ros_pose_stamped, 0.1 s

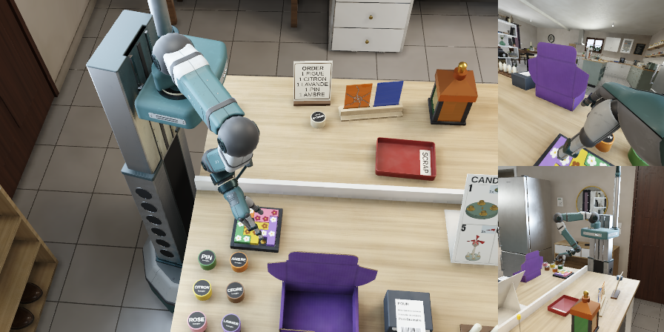R 349 -204 923, 61 -1 -79, 29 -93 24, 61, tips 15 -7 124, 15 96 126, 6 43 74. Base. Camera 648 -982 2373, -22 54 -81, 95 30 -6
pose: {position: {x: 0.3487, y: -0.2044, z: 0.9233}, orientation: {x: 0.930, y: 0.178, z: 0.315, w: 0.067}}
gripper: {position: 0.0614}
thumb: {thumb_x: 0.0149, thumb_y: -0.0066, thumb_z: 0.1244}
index: {index_x: 0.0148, index_y: 0.0963, index_z: 0.1265}
middle: {middle_x: 0.0063, middle_y: 0.0432, middle_z: 0.0738}
base: {forward: 0.0000, left: 0.0000, turn_left: 0.000}

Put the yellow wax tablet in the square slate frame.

pose: {position: {x: 0.3601, y: -0.2119, z: 0.9423}, orientation: {x: 0.927, y: 0.184, z: 0.319, w: 0.074}}
gripper: {position: 0.0615}
thumb: {thumb_x: 0.0150, thumb_y: -0.0066, thumb_z: 0.1244}
index: {index_x: 0.0148, index_y: 0.0996, index_z: 0.1254}
middle: {middle_x: 0.0063, middle_y: 0.0432, middle_z: 0.0739}
